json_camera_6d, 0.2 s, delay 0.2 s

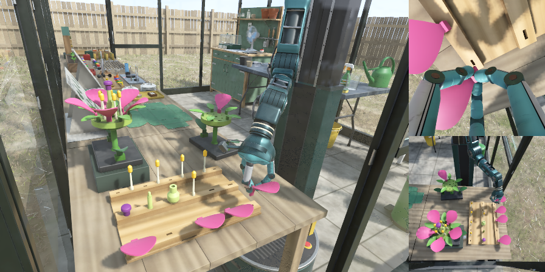R 136 143 715, -5 91 41, 55 -32 78, 7, tips 0 -14 151, 4 2 146, -13 8 151. Base. Camera 509, 4 -91 -41
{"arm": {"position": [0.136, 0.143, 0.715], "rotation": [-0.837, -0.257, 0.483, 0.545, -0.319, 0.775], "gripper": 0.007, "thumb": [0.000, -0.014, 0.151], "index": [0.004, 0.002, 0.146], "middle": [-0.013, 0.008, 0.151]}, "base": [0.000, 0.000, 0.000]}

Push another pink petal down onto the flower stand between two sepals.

{"arm": {"position": [0.115, 0.070, 0.756], "rotation": [-0.675, -0.308, 0.670, 0.736, -0.231, 0.636], "gripper": 0.000, "thumb": [0.000, -0.002, 0.145], "index": [-0.001, -0.001, 0.143], "middle": [0.002, -0.001, 0.142]}, "base": [0.000, 0.000, 0.000]}
